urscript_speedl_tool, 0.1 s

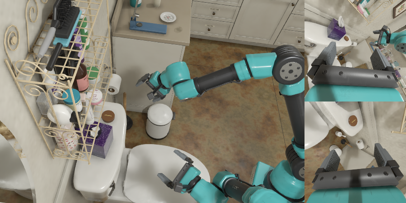R 54 960 762, -58 80 15, -74 -59 32, 94. L 138 956 419, -72 10 69, 52 -58 63, 94. Camera 1560, 6 81 59, 100 -8 0

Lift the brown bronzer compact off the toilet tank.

speedl(in_tool([-0.005, -0.007, 0.235, 0.30, -0.08, 1.26]), a=5) # right
rq_move(0) # right
speedl(in_tool([-0.175, 0.019, 0.182, -0.76, 0.00, 1.15]), a=5) # left
rq_move(0) # left
